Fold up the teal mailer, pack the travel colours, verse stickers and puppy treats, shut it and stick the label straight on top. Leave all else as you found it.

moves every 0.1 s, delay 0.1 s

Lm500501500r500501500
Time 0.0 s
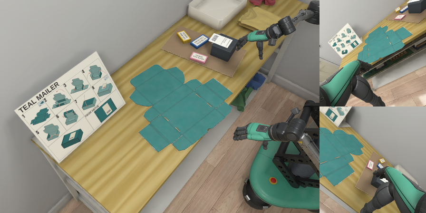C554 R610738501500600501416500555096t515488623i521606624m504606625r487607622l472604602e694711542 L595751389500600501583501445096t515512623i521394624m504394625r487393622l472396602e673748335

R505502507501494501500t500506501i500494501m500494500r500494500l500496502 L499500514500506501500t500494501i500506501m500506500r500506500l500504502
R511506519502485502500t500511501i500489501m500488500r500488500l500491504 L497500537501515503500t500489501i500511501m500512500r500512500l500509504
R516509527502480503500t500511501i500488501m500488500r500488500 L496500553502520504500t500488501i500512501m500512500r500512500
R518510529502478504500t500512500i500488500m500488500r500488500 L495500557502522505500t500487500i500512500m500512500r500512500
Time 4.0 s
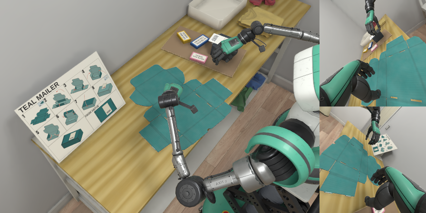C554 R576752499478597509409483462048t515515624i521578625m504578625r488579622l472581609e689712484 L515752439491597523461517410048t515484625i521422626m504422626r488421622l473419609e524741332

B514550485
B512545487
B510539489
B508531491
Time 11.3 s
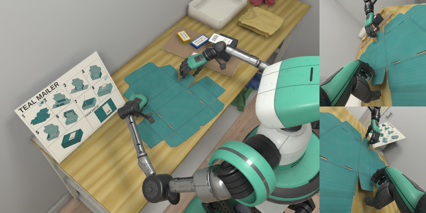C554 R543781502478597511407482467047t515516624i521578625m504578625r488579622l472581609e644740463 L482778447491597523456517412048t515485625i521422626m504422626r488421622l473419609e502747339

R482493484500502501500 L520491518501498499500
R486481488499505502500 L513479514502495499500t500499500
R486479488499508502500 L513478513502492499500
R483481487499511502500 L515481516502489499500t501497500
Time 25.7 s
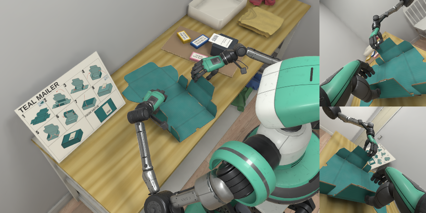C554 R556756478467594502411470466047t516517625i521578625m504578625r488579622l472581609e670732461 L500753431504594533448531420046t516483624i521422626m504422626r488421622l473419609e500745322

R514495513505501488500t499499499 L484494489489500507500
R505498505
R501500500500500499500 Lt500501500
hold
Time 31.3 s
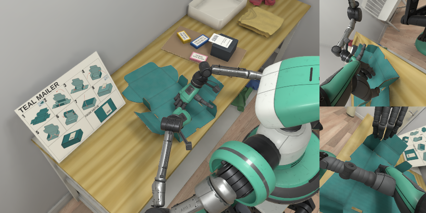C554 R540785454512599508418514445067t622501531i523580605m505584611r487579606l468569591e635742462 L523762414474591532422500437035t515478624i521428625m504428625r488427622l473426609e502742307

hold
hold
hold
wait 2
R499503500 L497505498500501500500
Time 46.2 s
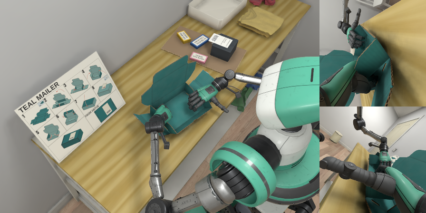C554 R548787453457588481431454444067t622501531i523580605m505584611r487579606l468569591e662750452 L503781437462577551419500441004t514454623i518442624m504428626r488427622l473426609e504749317

R489509513496498497500
R489511511496498497500 Lt501497498
R491513510497498497500 Lt502495497
R494515507495497497500 Lt503493495
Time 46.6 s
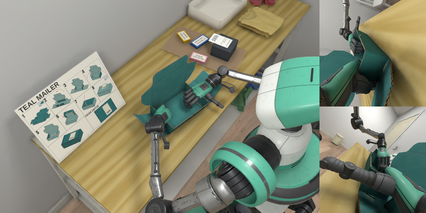C554 R544789458462589476430455444067t622501531i523580605m505584611r487579606l468569591e653751453 L503781437462577552419499441007t514458623i518445623m504428626r488427622l473426609e504749317

R498515503494496496500 Lt504488494i502514494
R500512500496497497500 Lt504483493
hold
hold
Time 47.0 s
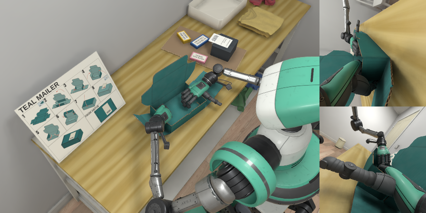C554 R543791458466589470431455444067t622501531i523580605m505584611r487579606l468569591e648751454 L503781437462577552419499441006t515458622i520445624m504428626r488427622l473426609e504749317

hold
L500505500t502488495i500510496
L500504500t501496499i500504499
L500503500t500501500i500499500m500499500r500499500
L501499500t500501500m500498500r500498500l500498500
L504481496t500502500i500499500m500497500r500497500l500497500
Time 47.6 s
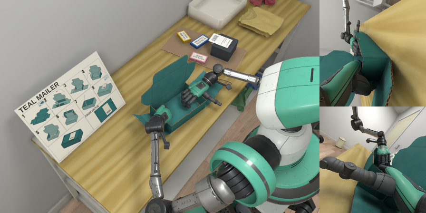C554 R543791458466589471431455443067t622501531i523580605m505584611r487579606l468569591e649751454 L503781436462577551419499441010t514460623i520443624m504427626r488426622l472425609e504749317

L508461490t500502500i500498500m500497500r500497500l500497500
L507452486499500498500t500508500i500492500m500495500r500495500l500494500
L502455483499498495500t500518501i500485501m500490500r500490500l500490500
L486467476496494486500t500519501i501484501m500491500r500491500l501492500
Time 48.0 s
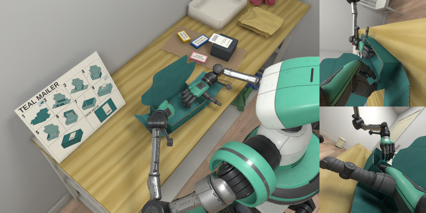C554 R543791458466590471431455443067t622501531i523580605m505584611r487579606l468569591e648751454 L506763430464579550420501440026t515469623i520435624m504421626r488420622l472417609e500743313

L470480469494490477500t500514501i501489501m500495500r500495500l500496500
L462486465493489474500m500501500r500501500l500501500
L460489464493488473500t501503500i501497500m500503499r500503500l500503500
L460490465493488473500m500504500r500504500l500503500
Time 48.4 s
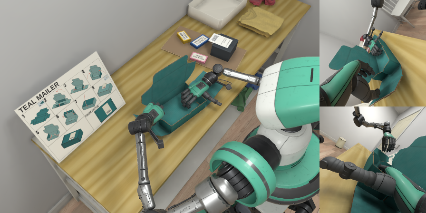C554 R543791458466590471431455443067t622501531i523580605m505584611r487579606l468569591e649751454 L493756415488592538434521428047t515482624i521424625m504417625r488416622l473415609e498734302

L461493466494488473500t500501500i500499500m500504500r500504500l500504500
L468507472495490477500m500504500r500504500l500504500
L476525479497493483500r500503500
L488541490499497490500
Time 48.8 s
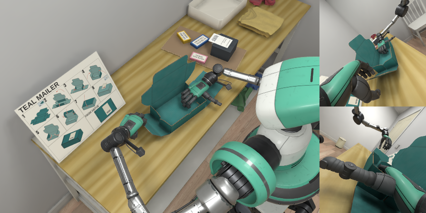C554 R543791458466590471431455443067t622501531i523580605m505584611r487579606l468569591e648751454 L480759402514594532454535418046t515483624i521423625m504422625r488421622l473420609e500733297

L496546498500499496500
L500532502
L500512502
L500502501500500500500
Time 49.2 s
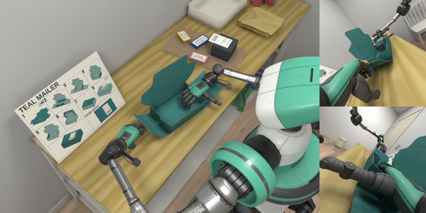C554 R543791458466590471431455443067t622501531i523580605m505584611r487579606l468569591e649751454 L480771402517593533456537418046t515483624i521423625m504422625r488422622l473420609e503738298

hold
L501501502
L506501509503501499500
L512501517506502497500
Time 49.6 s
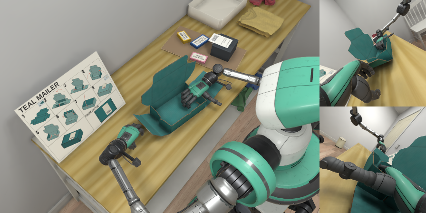C554 R543791458467590471431456443067t622501531i523580605m505584611r487579606l468569591e648751454 L481772403518592535456539419046t515483624i521423625m504422625r488422622l473420609e503740299

L515500521507502496500
L515499522508503496500
L515498522511505497500
L514497522512506497500
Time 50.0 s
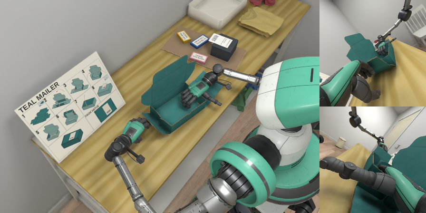C554 R543791458466590471431456443067t622501531i523580605m505584611r487579606l468569591e648751454 L488771412525586545454552428046t515483624i521423625m504423625r488422622l473420609e506746305

L514494521510506498500
L514491520507506499500
L514490520505506500500
L514490521504506501500e497502517
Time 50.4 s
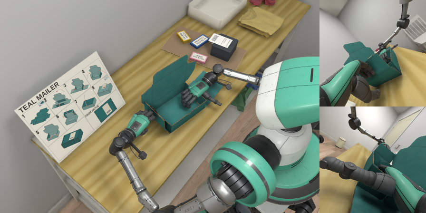C554 R543791458466590471431456443067t622501531i523580605m505584611r487579606l468569591e649751454 L494767421531579553449561439045t515483624i521423625m504423625r488422622l473420609e507751312

L515492521504505503500e497501515
L516495521504505504500
L517502521504504504500i500497500
L516508521504503504500
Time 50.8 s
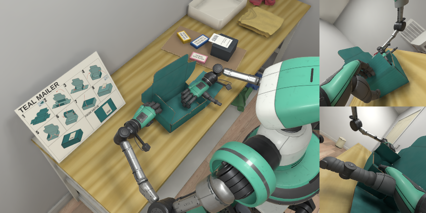C554 R543791458466590471431456443067t622501531i523580605m505584611r487579606l468569591e648751454 L501764429531577555442561447043t515483624i521427625m504423625r488422622l473420609e507752319

L515515519503500505500i501493501
L512519516501498506500
L508515510500498504500i501495501
hold
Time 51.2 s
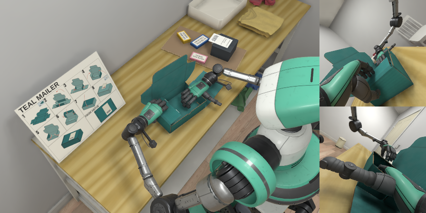C554 R543791458466590471431456443067t622501531i523580605m505584611r487579606l468569591e648751454 L506770436526578558438559448047t515483624i521420626m504423625r488422622l473420609e509755322

hold
Lt500499500i500499500r500502500l500502500
L499502502499499502500t501492500i500504500m500502500r500504500l500504500
L499504504496498509500
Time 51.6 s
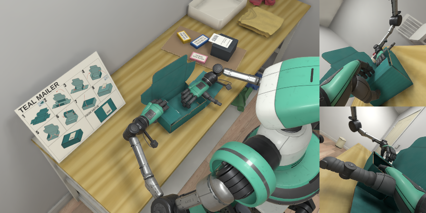C554 R543791458466590471431456443067t622501531i523580605m505584611r487579606l468569591e648751454 L506770436524578558438558448047t515483624i521419626m504422625r488424622l473422609e509755322

L500506506493497517500i499505499r500503500
L500507508491496521500t500495499i499505499m500502499l500501500
L500509508491496521500t499495499i499506499m500503500r500503500l500502500
L498511507492497522500t499495499l500503500
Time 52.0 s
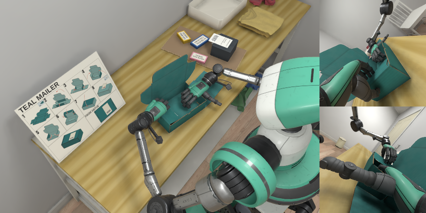C554 R543791458467590471431456443067t622501531i523580605m505584611r487579606l468569591e648751454 L505772438499587549428533439040t515479624i521423625m504425625r488427622l473425609e505750321

L497513507493497523500
L496514506496498523500t500495500m500501500r500501500l500502500
L496513504499499521500i501503501m500502500r500502500
L496509502502499514500t500496499i501504500l500502500
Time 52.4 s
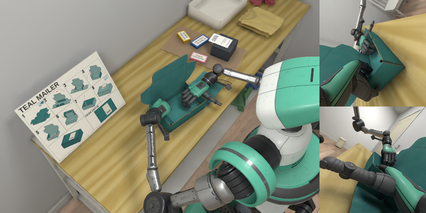C554 R543791458466590471431456443067t622501531i523580605m505584611r487579606l468569591e648751454 L503777440469584544424505436034t515475624i521425625m504427625r488429622l473427609e503749323

L496506500503499506500t500495499i500506500m500503500r500503500l500502500
L495504499503500503500t501493498m500503499l500503500
L495504499503500502500t501493498i500505499m500503499r500502500
L496504500504500502500t501493499i500506499m500503500r500502500l500502500
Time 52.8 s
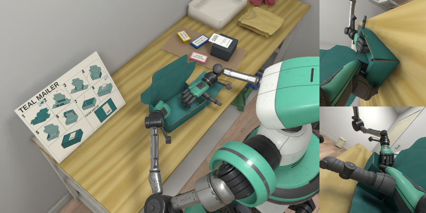C554 R543791458466590471431456443067t622501531i523580605m505584611r487579606l468569591e648751454 L502779439463580547424503435024t515469622i521429625m504431624r488432622l472430609e504749320

L496503500503500502500t501494499i500506499m500503500
L497502500502500502500t500494499i499506499m500503500l500502500
L498501501502500501500t500493498i500507499m500504499r500502500l500502500
L499500502502500501500t500493498i500507499m500504499r500503500l500502500
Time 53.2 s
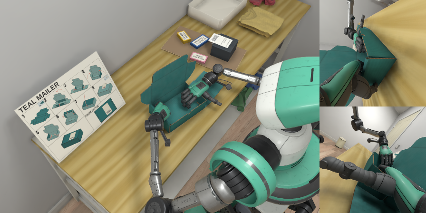C554 R543791458466590471431456443067t622501531i523580605m505584611r487579606l468569591e648751454 L501779439461577551424503436016t515464622i521433624m504434624r488434622l472432609e504749318

L499500502502500501500t501492498i500507499m500504499l500502500
L499500502502500502500t501490497m500504499r500502500l500502500
L500500501t500489497i499506498m500504499r500502500l500502500
L501500501502500501500t500489496i499506498m500504499r500502500l500502500
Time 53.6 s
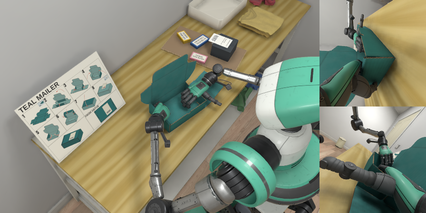C554 R543791458466590471431456443067t622501531i523580605m505584611r487579606l468569591e648751454 L500779439459574553424503436008t516461621i521438624m504437624r488437622l472435609e504749317

L501500502502500501500t501488496i500506498m500505499r500502500l500502500
L501500502501500501500t501488496i500505499r500504498l500502500
Lt501487495i500506499m500505499r500505498l500502500
Lt501485494i500507498m500506498l500502500
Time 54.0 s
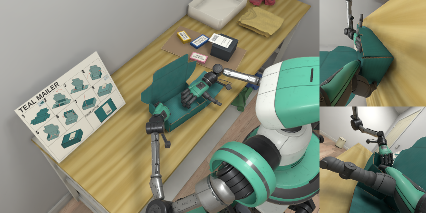C554 R543791458466590471431456443067t622501531i523580605m505584611r487579606l468569591e648751454 L500779439458573554424503435005t515460621i521440624m504439624r487438621l472437609e505749316

Lt501483493i500507498
Lt502482493i500508498m500506498l500502500
L501500501501500500500t502480492m500507498l501502500
L501499501501500501500t502479491i499509497
Lt502477490i499511496m501509497l501503499
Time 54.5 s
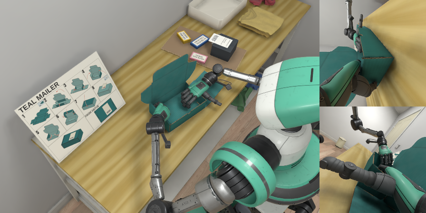C554 R543791458466590471431456443067t622501531i523580605m505584611r487579606l468569591e648751454 L500779439457572554423503436004t515460622i521441624m504440625r487439621l472438610e505749316

L500500502t502476489m501509496
Lt502474488i499512496m501510496r501504499
L500500502501499500500t503473487
Lt503472486i500513495
Lm500510495r500505498
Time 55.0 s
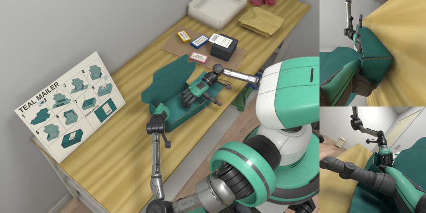C554 R543791458466590471431456443067t622501531i523580605m505584611r487579606l468569591e648751454 L501779439457572554424503435004t515460622i520442624m504440625r488439622l472439609e505750316

L500501502501500500500t502474487i500512495
L500505502503500502500t501480491i499508497m500508496r500504499l500501500
L500510501506500505500t500485494i499505498m500506497r500503499
L500510501505499507500t500488496i499503499m500505498r500502499
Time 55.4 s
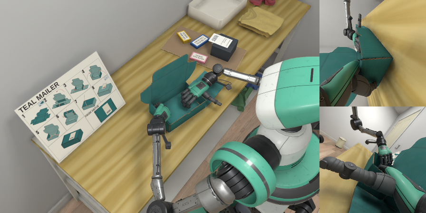C554 R543791458466590471431456443067t622501531i523580605m505584611r487579606l468569591e648751454 L500779439454567558423503436004t515460623i521442624m504440625r487439622l472439609e506750314

L500511501503499507500t500491497i500502499
L500513501501500507500t500493498i500501500m501504498
L500514500501501508500t502492497i500502499m501503499r500501500l500501500
L499515500501501507500t502493498
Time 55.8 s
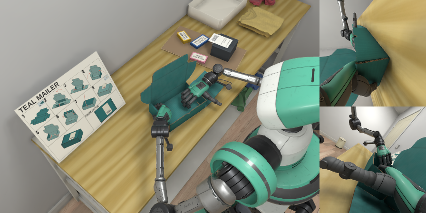C554 R543791458467590470431455443067t622501531i523580605m505584611r487579606l468569591e648751454 L501779439448562558424498435006t515462623i521441624m504441625r487441621l472440609e507751314

L499516500502501506500t501493498i500501500m500502500
Lt501494498l500501500
hold
L498516500m500501499
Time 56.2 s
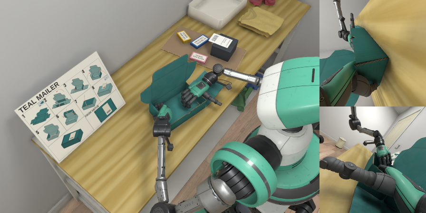C554 R543791458467589470431455443067t622501531i523580605m505584611r487579606l468569591e648751454 L501779439447562558424495435007t515463623i521441624m504441625r487441621l473441609e507752314

Ll500501500
R500508499 L498515500502501503500t501495499
R500503499 L497508500500500498500t500498500i500501500m500501500
R501495499 L497501500499500493500t500501500i500499500m500500501r500499500l500499500
R501484498 L497497500499500493500t501501500m500499501r500498500l500498500
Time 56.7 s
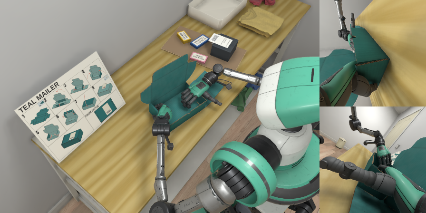C554 R544790458467590470430455444067t622501531i523580605m505584611r487579606l468569591e649751454 L501780439451567555424498435008t514464624i521441625m504441625r487441621l473442609e506751315

R502474497 L499496499499501496500t501502500i500498500m500498500r500497500l500497500
R504470496e508489507 L501496498499501498500t501502500i500497500m500497500r500497500l500496500
R504471496 L501495499498500498500t500505499i500494500m500493499r500494500l500492500
R503472496 L501496499497500497500t500512499i500487500m500489499r500489500l500490500
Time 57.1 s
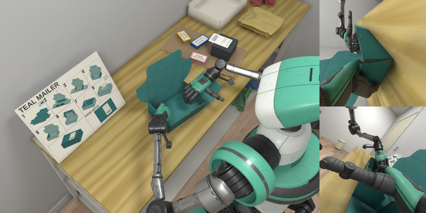C554 R544778457466589469431455444067t622501531i523580605m505584611r487579606l468569591e652747457 L501778439455571553424500435019t515469624i521435625m504436625r487436621l473436609e505749316

R504474499 L501498499496500497500t500519499i500480499m500484499r500489500l499484500
R515480510500503499500 L503498499491499495500t500524499i499476498m500483500r500487501l499481500
R526487521501506498500 L506499499486498493500t500514500i499480498r500487500l500486500
R532491527501508498500 L508499499484498492500t500504501i500487499
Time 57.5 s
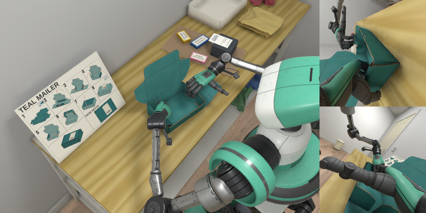C554 R551769461466590472427456447067t622501531i523580605m505584611r487579606l468569591e659743458 L502778438460581543424497435065t515493623i520408624m504417625r487420622l472415610e503749321

R533491528502508498500 L509499499484498492500t500498501i501503502
R532490527502508497500 L508499499483498492500i501510502m500499501
R531491527502508497500e527479500 L508500499483498492500i500511501
R531491528501508498500e526478499 L508500499484498492500
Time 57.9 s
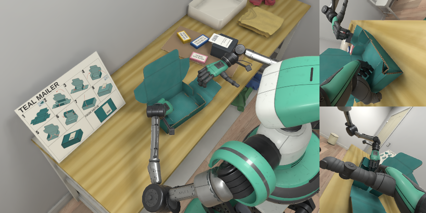C554 R565765474466592479420460455067t622501531i523580605m505584611r487579606l468569591e672735458 L506778437469593521425490434062t515491624i521414625m504415626r487415621l472413610e501747332

R531491528501508498500 L508500499484498492500i500502500m500501500
R531490527502508498500 L508501499484498493500
R532490527502508498500 L507503499484498493500t500499500
R532491528502508497500 L507509499486499493500
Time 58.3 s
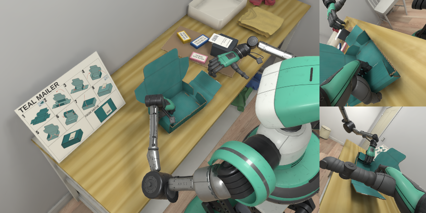C554 R579760486466593485414463465067t622501531i523580605m505584611r487579606l468569591e682725457 L510779435479598497426482435061t515492624i521416625m504415626r487415621l472413609e501745342

R529492526502507497500 L505514499489499495500
R517495516501504498500 L503512499494499498500t500498500
R506498506 Lm500499500
hold
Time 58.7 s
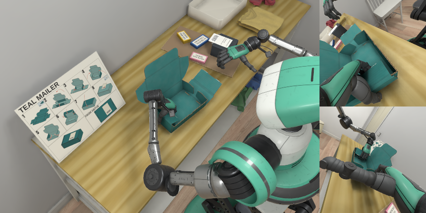C554 R587758494467594489411466470067t622501531i523580605m505584611r487579606l468569591e686719456 L511781435484598488426480436059t515492624i520418625m504417625r487415621l472413609e502745346

R499500500500500500500 Li501497501l500500499
Lt499498500i501496501m500497500
Lm500497501
Lm500497501l501501500
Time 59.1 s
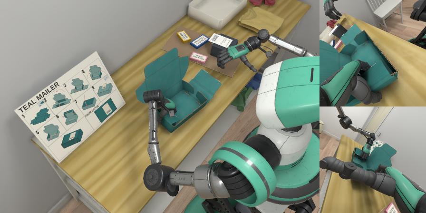C554 R587758494467594489411466470067t622501531i523580605m505584611r487579606l468569591e686719456 L511781435485598488426481436059t515491624i520418625m504416625r487415621l472413608e502745346

Lt500498500i502495501l501502501
R499501501 Li502494501l501503501
R499502501 Ll500502501
Li502493500l500501500
Lm500497500
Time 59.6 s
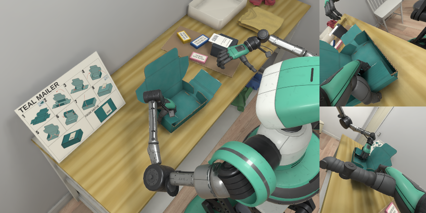C554 R587758494467594489411466470067t622501531i523580605m505584611r487579606l468569591e686720456 L511781435485598488426481436059t515491624i520418625m504416625r487415621l473414609e502745346

Li502492500l499500500
Lt500498501
Rt499498504i500501502 Li503492501m500497501l500501501
Rt491490532i499506512m500503504r500501502l500500501 Ll500501501
Rt470483559i498515519m500509509r500507508l501505507 Li503491500
Rt442483569i498522514m499515511r501518514l502517514
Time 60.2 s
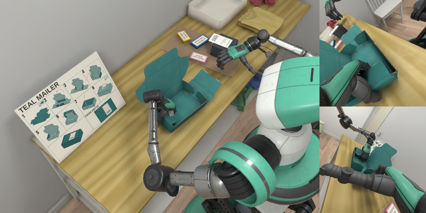C554 R587758494467594489411466470082t612492566i522589618m505589616r487581609l469570594e686720456 L511780435485598488426481436060t515491625i521417626m504415625r487415621l472412609e502745346

Rt416493556i498514507m499514509r501520512l503529511 Lt500497500l500501500
Rt429503531r501516506l503526503 Ll500502500
Ri500502500m500506502l502513498
Rr500504501 Lt500498499i501494500
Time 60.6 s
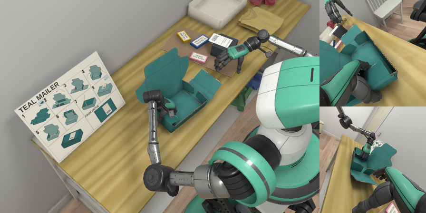C554 R587758494467594489411466470096t524486622i521604625m504604625r488604621l471601604e686720456 L511780435485598488425481436061t515490625i523414625m504415625r487415621l472413609e502745346

Rt491502500r500503500l501503499 Li500495500m500498500
Rt493501501m500501500r500502500 Li500496500
Rl500502499
Li499497500l500502501
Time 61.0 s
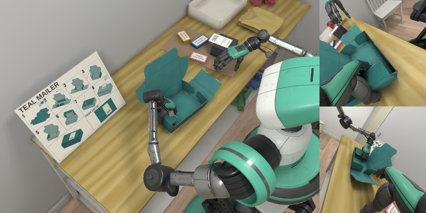C554 R587758494467594489411466470096t515487623i521606624m504606625r487606621l472603603e686720456 L512780435486598488425482436060t515490624i522413625m504415625r487415621l472413609e502745346

Lm500499501
Lt500499501i499497501
L499509499498500502500t500499501i499498501l501501500
Lt500499501
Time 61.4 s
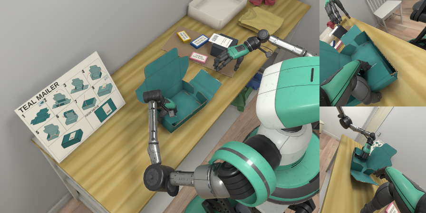C554 R587758494467594489411466470096t515488623i521606624m504606625r487606621l472605602e686720456 L512780435486598488425482436061t515491624i522414626m504416626r487415621l472413610e502745346

Li499498500
Lt500499500i499496500
Lt500495500i499500500m500501500r500505500l501500500
Lt501491500i499503500m500503500
Li499504500
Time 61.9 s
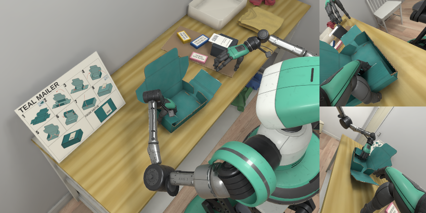C554 R587758494467594489411466470096t515488623i521606624m504606625r487606621l472605602e686720456 L512780435486598488425482437059t515489625i522415625m504416625r487419621l473413609e502745347

Lt501495500i499502500
Lt500497500i499501500m500500499l500501500
Lt500499500
Lt501500500i499500500m500498500
hold
Lt501500500
hold
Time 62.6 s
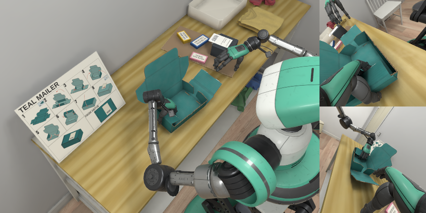C554 R587758494467594489411466470096t515488623i521606624m504606625r487606621l472605602e686720456 L512781435486598488425482437060t515491624i521415625m504417625r487420621l473413609e502745347

Lt500501500
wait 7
Li500499500
hold
Li500499501
hold
hold
hold
